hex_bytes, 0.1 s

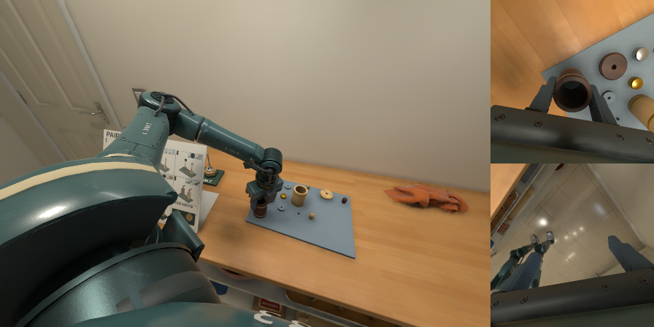R 636 188 -239, 0 100 0, 68 0 -73, 110. L 54 494 421, -8 99 14, 88 0 47, 50. Base. Head 47 37. Camera 1442, 0 60 80, 100 0 0

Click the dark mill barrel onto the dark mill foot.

8008008008008008000008267FE71E8008008009EF800800800800800
